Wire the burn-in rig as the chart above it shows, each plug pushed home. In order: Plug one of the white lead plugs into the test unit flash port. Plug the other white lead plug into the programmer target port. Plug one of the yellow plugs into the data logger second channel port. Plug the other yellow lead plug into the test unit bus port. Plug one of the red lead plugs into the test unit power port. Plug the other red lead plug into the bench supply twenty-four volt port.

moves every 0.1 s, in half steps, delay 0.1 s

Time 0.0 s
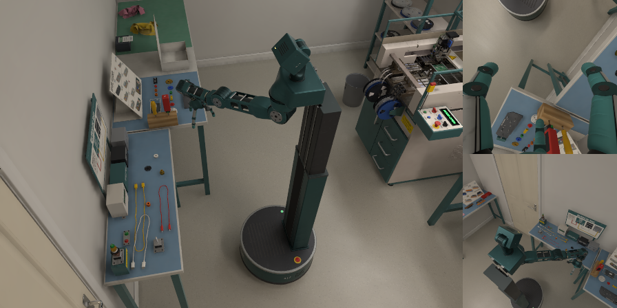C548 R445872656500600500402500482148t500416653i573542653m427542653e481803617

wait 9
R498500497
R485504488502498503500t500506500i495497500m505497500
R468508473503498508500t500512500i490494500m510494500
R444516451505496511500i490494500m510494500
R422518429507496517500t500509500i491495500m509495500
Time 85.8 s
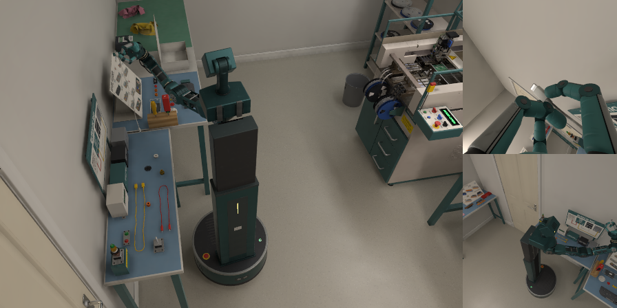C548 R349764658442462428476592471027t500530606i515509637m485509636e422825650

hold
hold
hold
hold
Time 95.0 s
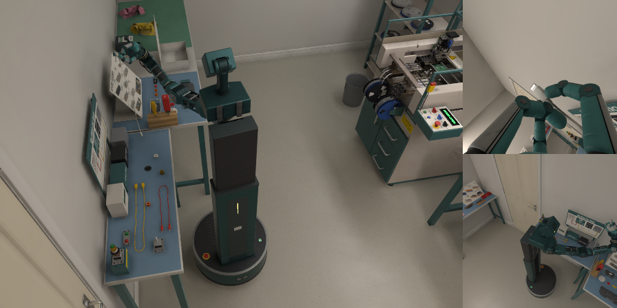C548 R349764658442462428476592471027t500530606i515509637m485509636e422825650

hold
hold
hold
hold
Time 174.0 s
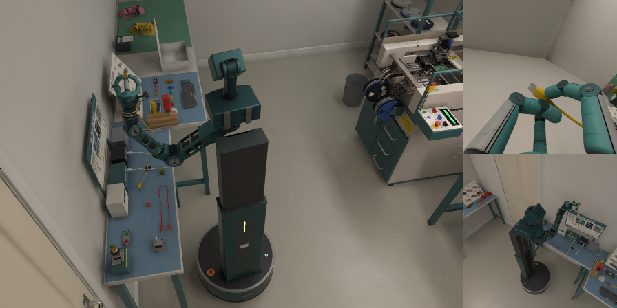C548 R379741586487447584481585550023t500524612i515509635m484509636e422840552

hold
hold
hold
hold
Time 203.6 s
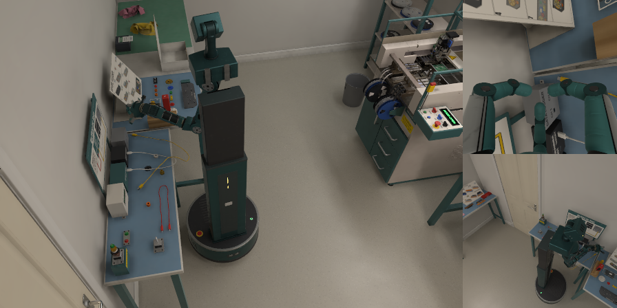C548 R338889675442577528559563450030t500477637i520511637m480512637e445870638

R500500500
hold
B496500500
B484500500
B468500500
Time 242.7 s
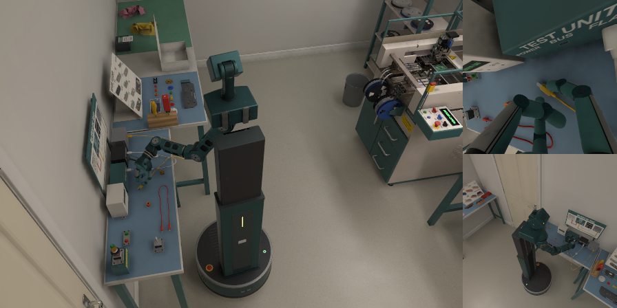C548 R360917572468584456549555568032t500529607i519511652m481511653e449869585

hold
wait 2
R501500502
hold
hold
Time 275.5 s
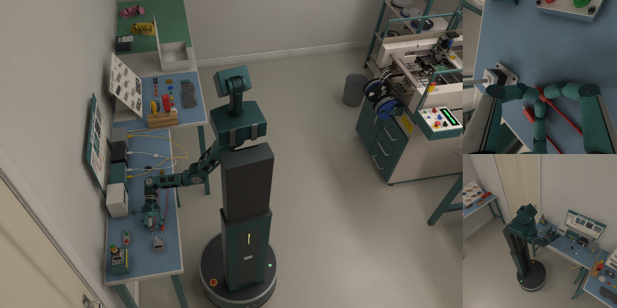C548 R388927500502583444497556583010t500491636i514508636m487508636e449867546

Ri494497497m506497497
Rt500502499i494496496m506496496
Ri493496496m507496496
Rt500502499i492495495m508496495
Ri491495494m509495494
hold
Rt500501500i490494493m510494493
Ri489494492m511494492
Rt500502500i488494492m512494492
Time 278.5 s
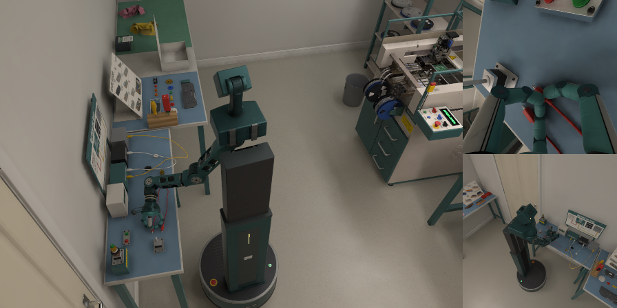C548 R388927500502583444497556583005t500499630i513508636m487508636e449867546

Ri473488473m527488473
Rt500502501i473488472m527488472
Ri472488471m528488471
Ri472488470m528488470
Ri471487469m529487469
Ri471487468m529487468
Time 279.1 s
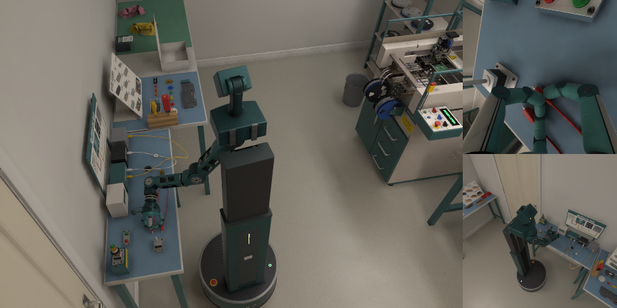C548 R388927500502583444497556583004t500499630i513508636m487508636e449867546

Ri470487467m530487467
Rt500502502i470487466m530487466
Ri470487465m530487465
Ri469486464m531486464
Ri469486463m531486463
Ri468486462m531486462
Ri468486461m531486461
Ri468486460m531486461
Ri468486461m531486462
Rt500502503i468486462m531487462
Ri468487461m531487462
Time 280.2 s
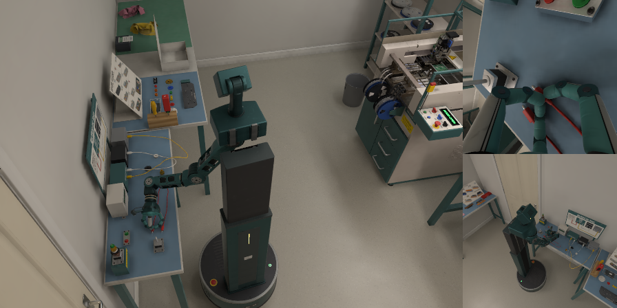C548 R388927500502583444497556583004t500499630i513508636m487508636e449867546

Rt500516493
Rt500522482
Rt500520480
Rt500511485
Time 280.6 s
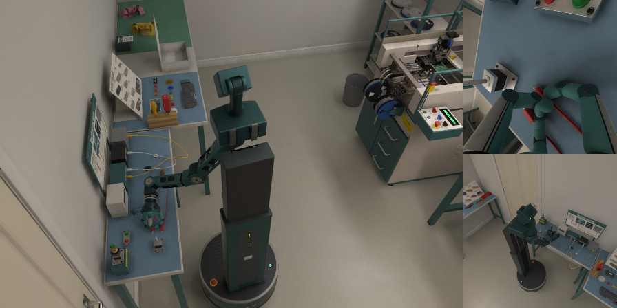C548 R388927501502583444497556583017t500520615i514508636m487508636e449867546

hold
hold
hold
hold
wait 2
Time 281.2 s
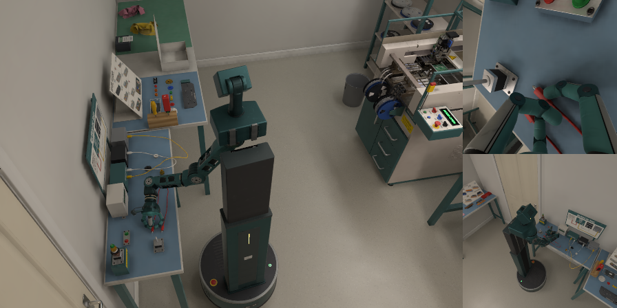C548 R388927501502583444497556583020t500524608i514508636m487508636e448867546

R503486501
R503466505496500501500
R504434517484506501500
R509414532471512500500
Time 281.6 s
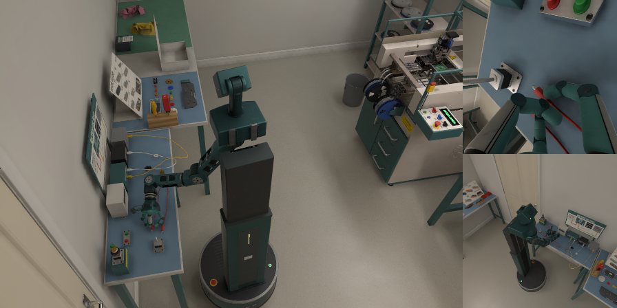C548 R388920502501580440498560580020t500524608i514508636m487508636e452869547

R512400547457518500500
R512396557447520499500
R504400567440520499500
R493408577437520503500
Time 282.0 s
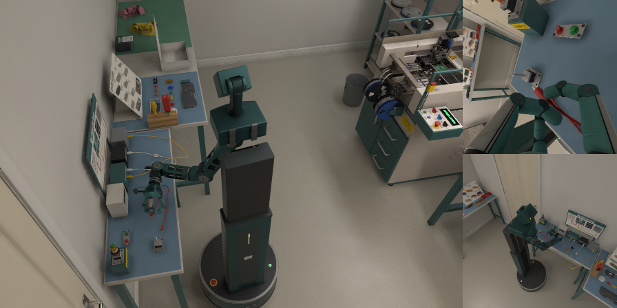C548 R390899512491555417508583555020t500524608i514508636m487508636e460872554

R480418585439522509500
R469430590442526514500
R459440594444530518500
R456448596449534517500
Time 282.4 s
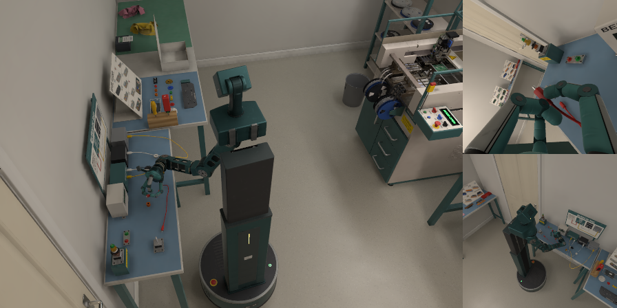C548 R384883530471515405505599514020t500523609i514508636m487508636e458870562

R451456600461538514500
R449468601474542508500
R445484601488548501500
R444498600502550492500
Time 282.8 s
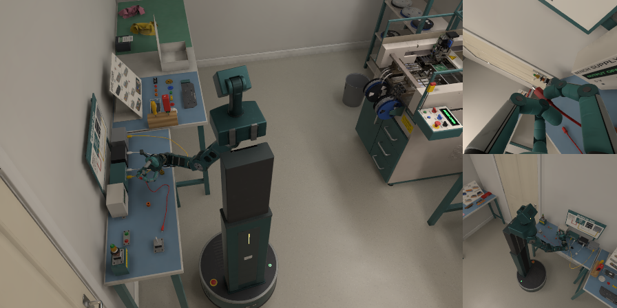C548 R372875552444494417500600493020t500524608i514508636m487508636e456867568

R442508601512548485500
R441516599517546479500
R440528588523544470500
R444540571528540460500
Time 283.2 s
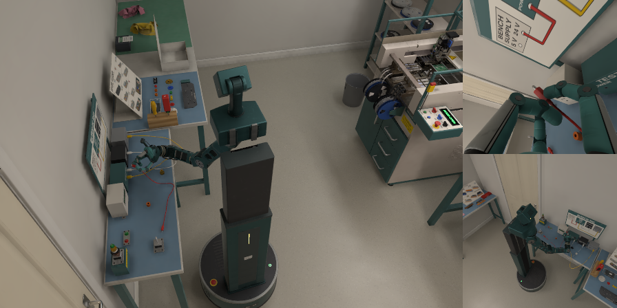C548 R359879572421512440513599503020t500524608i514508636m487508636e458867571

R456556539532530450500
R470568505533522445500
R478576481531524441500
R484578472528528445500
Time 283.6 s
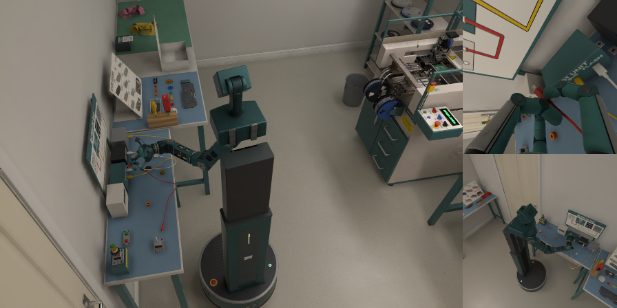C548 R352893577424553462551584518020t500524608i514508636m487508636e460870567

R496578472524528453500
R509578475519526461500
R520574480515524468500
R524570482509520475500
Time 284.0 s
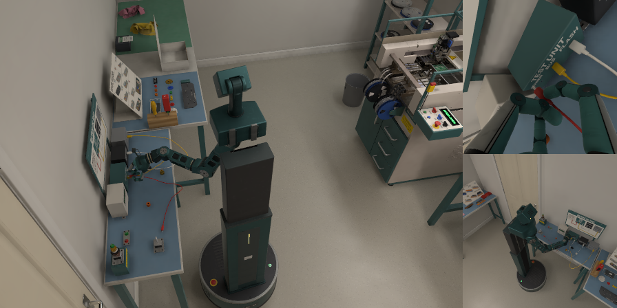C548 R353910572439578485576563516020t500524608i514508636m487508636e463873559

R509552484506512484500
R489534488504506492500
R477518494502502496500
R476512497
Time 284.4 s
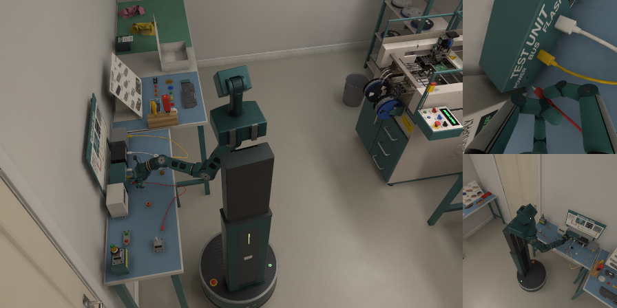C548 R352918569444583491581556513020t500523609i514508636m487508636e461872557

R484506498
R494502499
hold
hold
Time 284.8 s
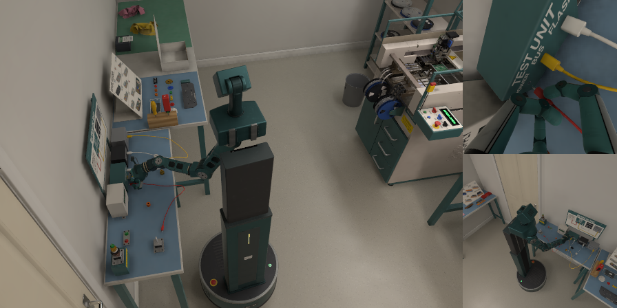C548 R350919569445583491582556514020t500524608i514508636m487508636e459871557

hold
hold
hold
hold
R494498499
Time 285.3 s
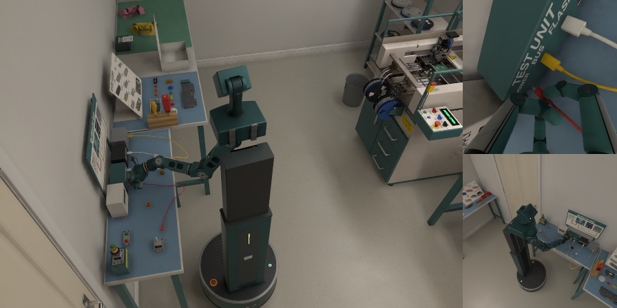C548 R350919569445583491582556514020t500524609i514508636m487508636e459871557

R487498499
R484498498
R487500499
R493500497
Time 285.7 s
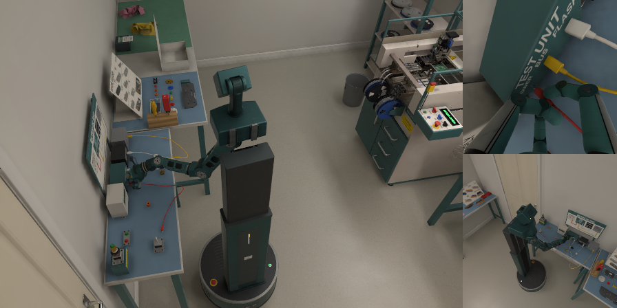C548 R348919569445583491582556514020t500524608i514508636m487508636e456870557

hold
hold
hold
R494500499
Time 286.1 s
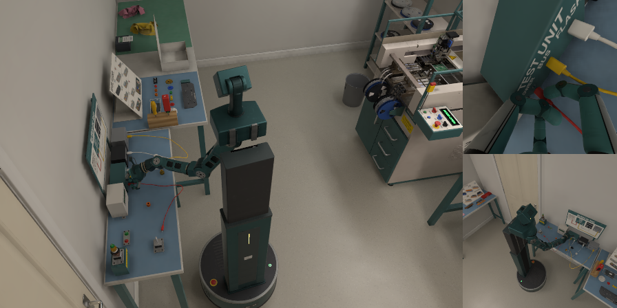C548 R348919569445583491582556514020t500524608i514508636m487508636e456870557

R492498498
R492498498
hold
hold
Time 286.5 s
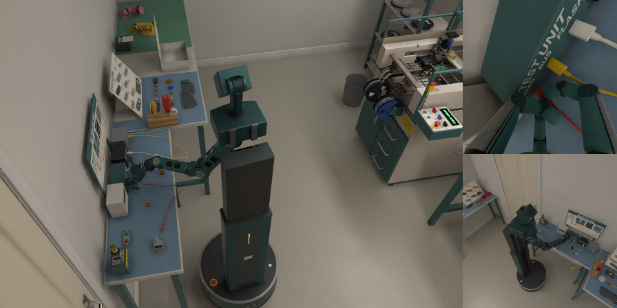C548 R347919569445583491582556514020t500524608i514508636m487508636e455870557

hold
hold
R489496498
R486496497
R486496497
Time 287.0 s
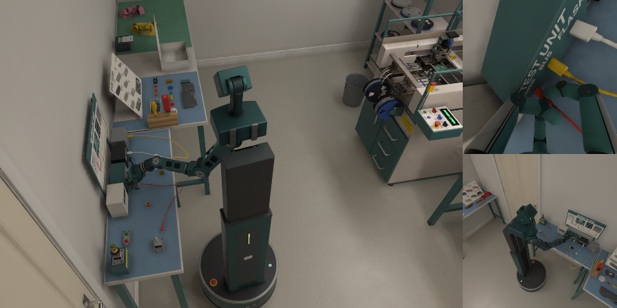C548 R347919569445583491582556514020t500524608i514508636m487508636e455869558

hold
hold
hold
hold
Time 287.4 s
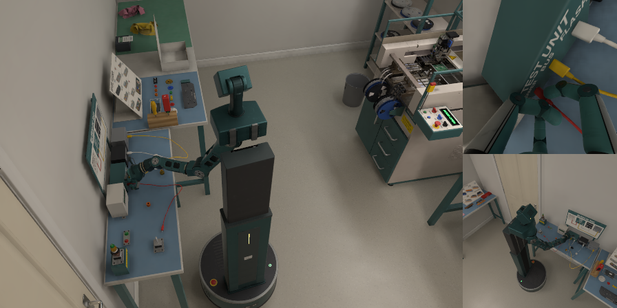C548 R346919569445583491582556514020t500523609i514508636m487508636e454869558

R488496496
R483494497
hold
hold
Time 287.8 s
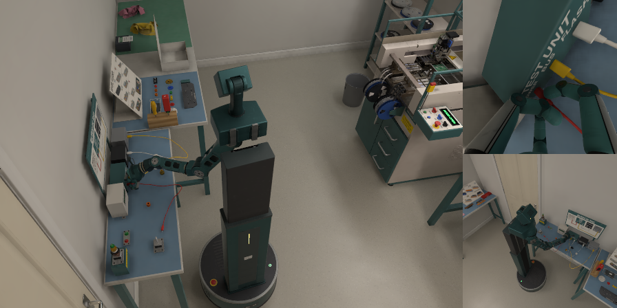C548 R346919569445583491582555514020t500524608i514508636m487508636e453869558

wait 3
R492496498
R497500499
hold
hold
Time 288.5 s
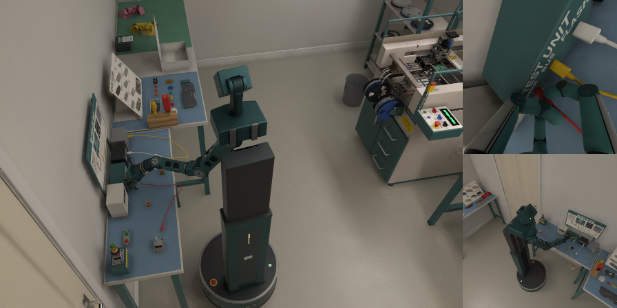C548 R346919569445583490582556514020t500523609i514508636m487508636e454869558

Rt500506496i479488479m520489480
Ri512507506m487508507
Rt500505498i515509510m484509510
Rt500502501i516509509m483510509
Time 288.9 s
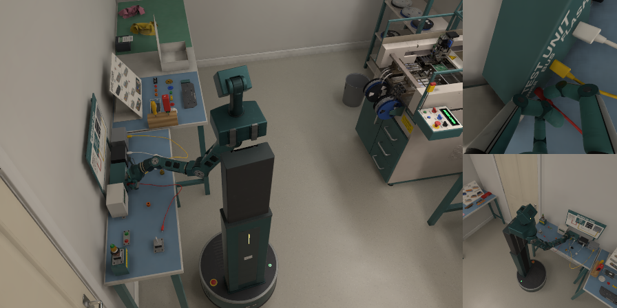C548 R346919568445583490582556514025t500529605i515509637m485508637e454869558

Ri504502506m496502506
Ri491495504m505497505
hold
Ri489494503m505497504
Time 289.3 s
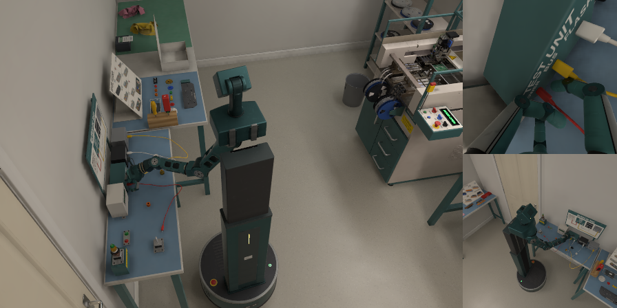C548 R345919568445583491582556514038t500530607i521512647m476514647e454869558

Ri498499504m504498503
Ri502501504m503499503
hold
hold
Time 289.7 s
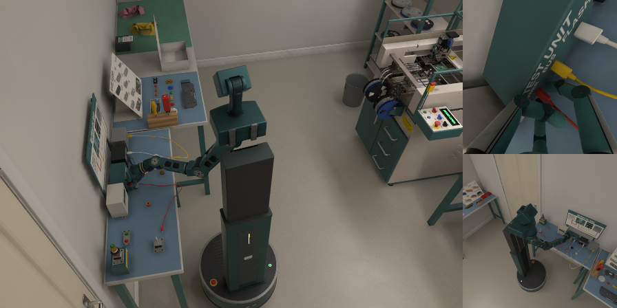C548 R345919568445583491582556514032t500530607i517510651m480511652e454869558

R508484502t500477520i503502486m499501485
R519468499500498500500t500449530
R539460479500490500500t500452527i502501487m498501487
R556464454502478499500t500469512i502501495
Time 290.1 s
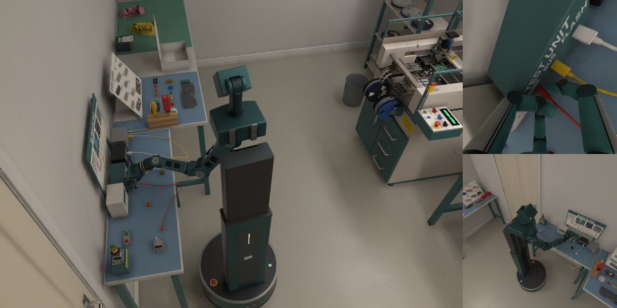C548 R348915568445583490581556515013t500499631i519511639m481511639e459871557

R570482425504464495500t500486503
R576498404504452495500t500495500
R579508395504446495500
R577508396502442496500
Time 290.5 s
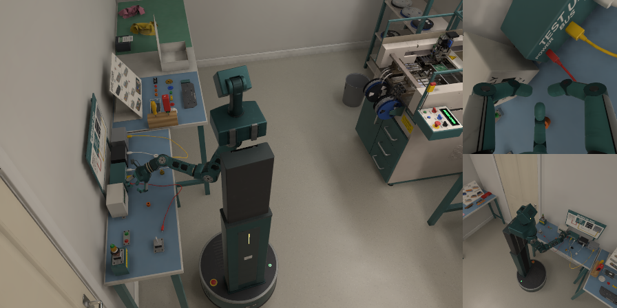C548 R363912552451584478576554538030t500477637i520512637m480512637e469876552

R579508395502440496500
R578508393501438497500
R578510393499436498500
R577510396496434501500
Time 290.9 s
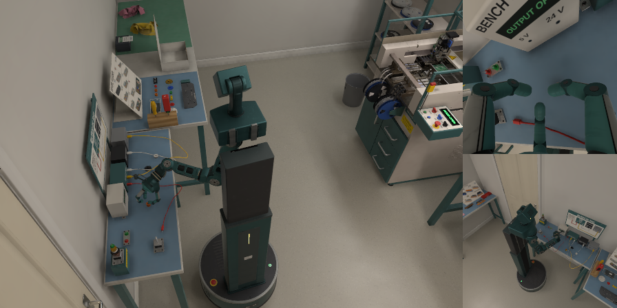C548 R380913530466586462554551567030t500476637i520512637m480512637e474877549

R576508397493432500500
R572508399493432500500
R561512414492442498500
R545518434492456498500
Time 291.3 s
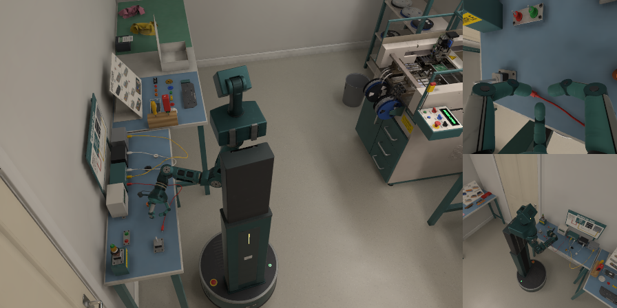C548 R396915508487585448518553583030t500476637i520512637m480512637e472877547

R525530462494474499500
R509536484
R502526499
hold
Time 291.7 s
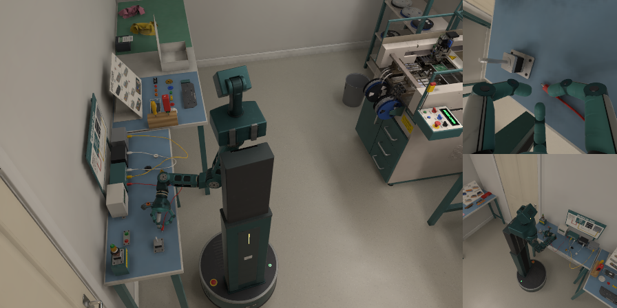C548 R401921501496583444506556583030t500476637i520512637m480512637e470876546

hold
hold
hold
R498508501499494498500
R497516502499490498500
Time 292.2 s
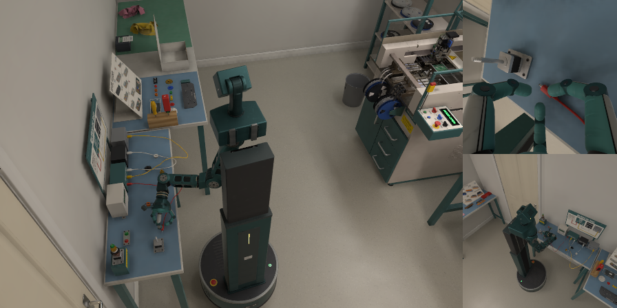C548 R401922502496583444505556583030t500476637i520512637m480512637e469876546

R495522503500492500500
R498522501500496500500
R500518500500498500500
R500514500
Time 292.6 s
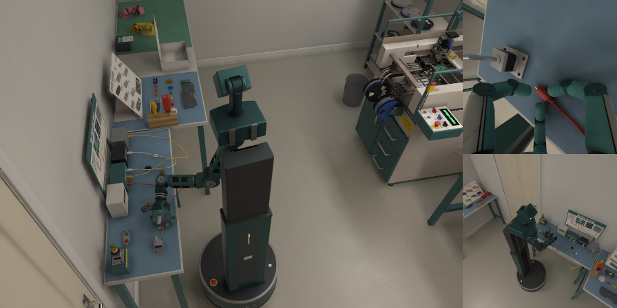C548 R401926502499583444502556583030t500476637i520512637m480512637e466875547

hold
hold
Rt500504500i498499500m502499500
Rt500506500i496498500m504498500
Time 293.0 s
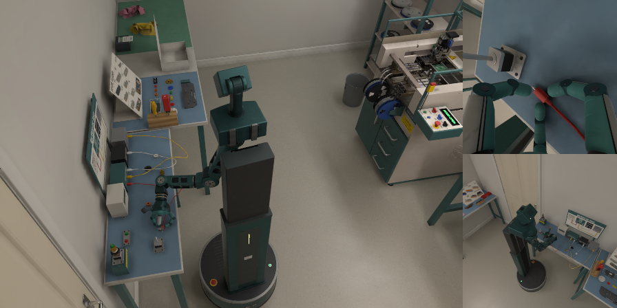C548 R400927502499583444501556583030t500476637i520511636m480511636e465875547

hold
Rt500504499i496498500m504498500
Rt500504500i496498500m504498500
Ri496498500m504498500
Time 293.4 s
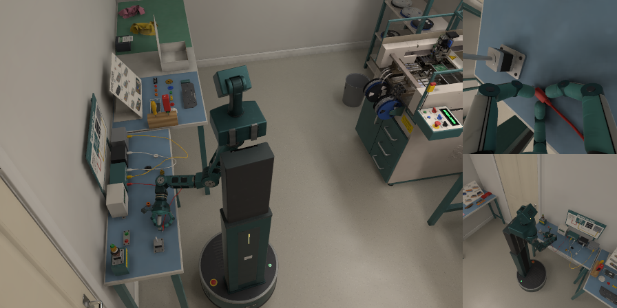C548 R400927502499583444501556583019t500483636i516509636m484509636e465875547

Rt500504500i496498500m504498500
Rt500504500i496498500m504498500
Rt500504500i501500500m499500500
Rt500504500
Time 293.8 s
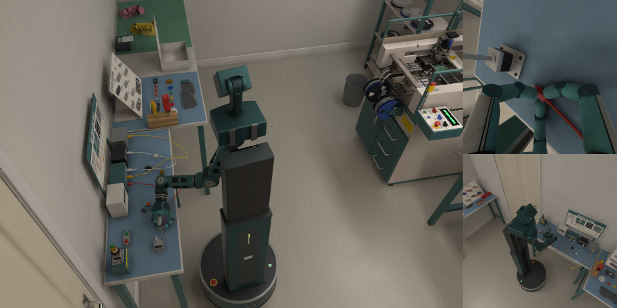C548 R400927502499583444501556583012t500488637i513508637m487508637e465875547

Rt500505500i500500499
Rt500503498i494497497m505497497
hold
hold
Ri494497496m506497497
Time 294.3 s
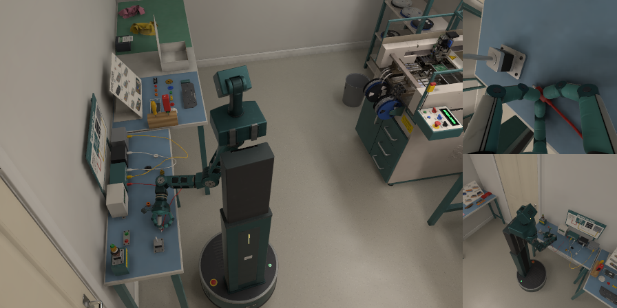C548 R400927502499583444501556583009t500492635i513508637m486508636e465875547

Ri493496496m507496496
Ri493496495
Rt500501499i492495494m508495494
Ri491495493m509495494
Rt500503498
Ri490494493m510494493
Rt500503498
Ri489494492m511494493
Ri488493491m512493492
Rt500501499m512493491
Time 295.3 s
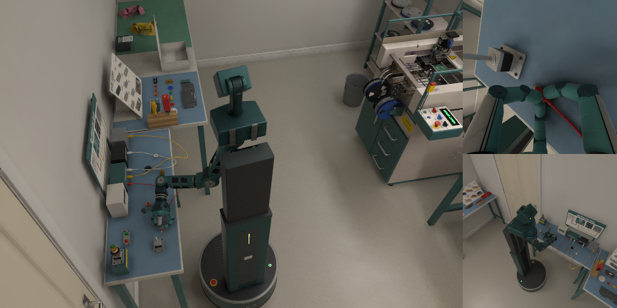C548 R400927502499583444501556583006t500496631i513508637m487508636e465875547

Rt500501499i487492490m513492490
Rt500502499
Rt500502499i486492489m514492489
Rt500502499i485491488m515491489
Rm515491488
Rt500501499i484491487m516491487
Rt500501499i483490486m517490487
Rt500502499m517490486
Ri482490485m518490485
Rt500502499i481489484
Rm519489484
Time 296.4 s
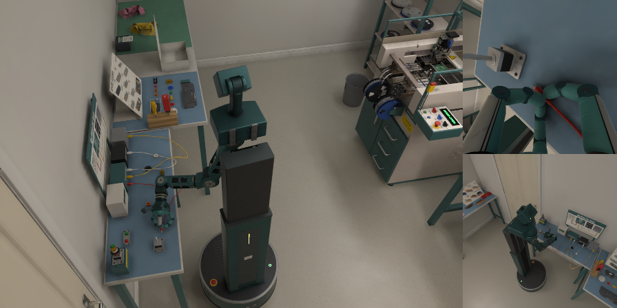C548 R400927502499583444501556583004t500501629i513508637m487508636e465875547

Rt500501499i480489483
Rt500501499i480488482m520488483
Rt500501499i479488481m521488482
Rt500501499
Rt500501499i478487480m522488481
Rt500501499i478487479m522487480
Rt500502499m523487479
Ri477487478
Ri476486477m524486478
Rt500501499i476486476m524486477
Rm524486476
Rt500501499i475486475m525486476
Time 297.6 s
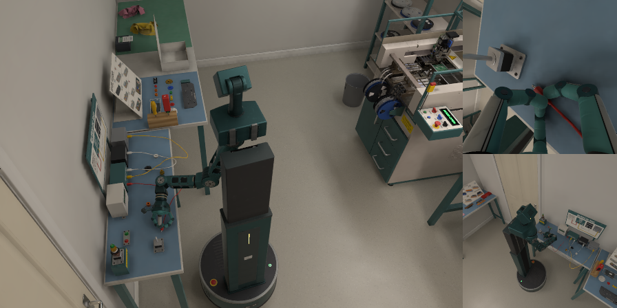C548 R400927502499583444501556583007t500505625i513508637m487508637e465875547

Rt500501499i474485474m525485475
Rt500501499i474485473m526485474
Rt500501499m526485473
Rt500501499i473485471
Rt500513492m527485472
Rt500519488
Rt500519487
Rt500514488
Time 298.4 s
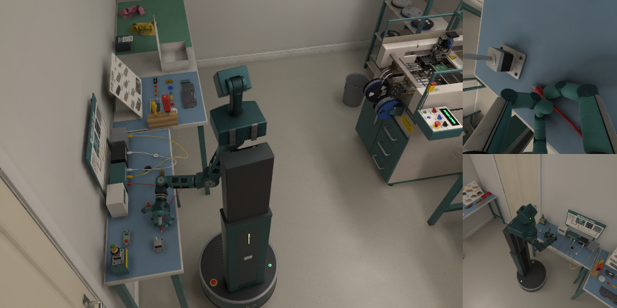C548 R400927502499583444501556583017t500520616i513508637m487508637e465875547

Rt500507492
hold
hold
hold
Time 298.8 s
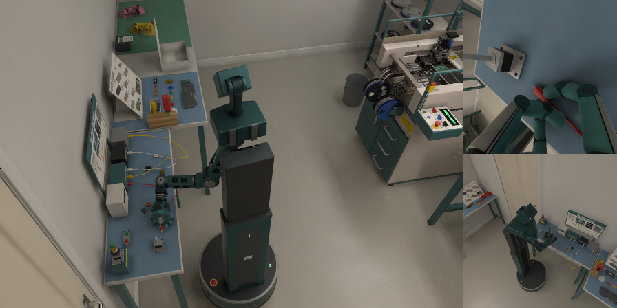C548 R400927502499583444501556583023t500529606i513508637m487508637e465875547

hold
hold
R501476504
R502448513496504501500
R499426539482520502500
